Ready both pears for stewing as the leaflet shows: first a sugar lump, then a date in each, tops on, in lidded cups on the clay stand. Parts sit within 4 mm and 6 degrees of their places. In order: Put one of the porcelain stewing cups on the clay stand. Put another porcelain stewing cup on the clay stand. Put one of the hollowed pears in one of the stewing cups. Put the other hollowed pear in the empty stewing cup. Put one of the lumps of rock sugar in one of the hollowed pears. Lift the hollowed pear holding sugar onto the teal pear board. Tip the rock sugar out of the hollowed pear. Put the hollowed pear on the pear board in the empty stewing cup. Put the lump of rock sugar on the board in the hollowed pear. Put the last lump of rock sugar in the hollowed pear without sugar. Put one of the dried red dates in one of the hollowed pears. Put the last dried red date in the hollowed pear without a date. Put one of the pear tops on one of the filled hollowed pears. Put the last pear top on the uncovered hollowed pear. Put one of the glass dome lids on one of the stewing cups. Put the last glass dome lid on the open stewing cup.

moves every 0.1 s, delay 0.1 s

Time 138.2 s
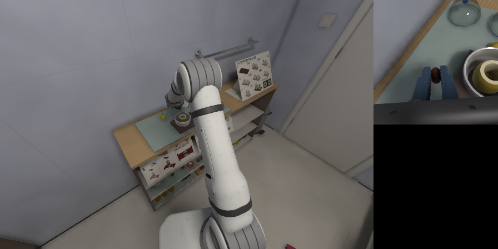C545 R503640442529563572591506458014e509545333

R524497493497519501500
R525497493495519501500
R525497492494518502500
R525498492493517503500
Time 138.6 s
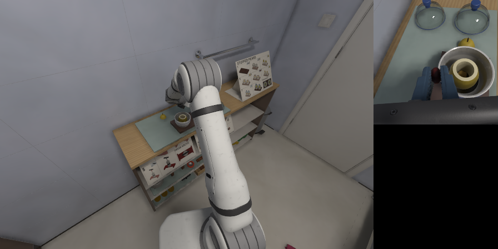C545 R512639439545567560577504437014e510545334

R525500492493516504500
R520506493494512503500
R513509495496507502500
R507506498498503501500
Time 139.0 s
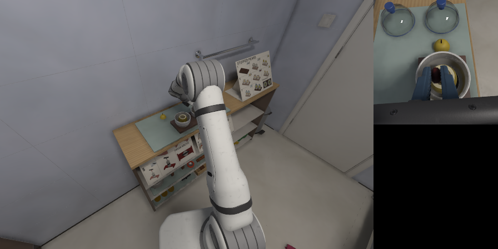C545 R523641435553575540560501420014e513547337

hold
hold
hold
R499503500500500500496
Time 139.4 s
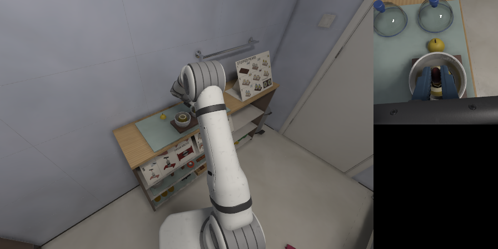C545 R524642435553575539559500419014e513548337

R499506499500500500509
R499507500
R500506500500500500510
R500504500500500500507
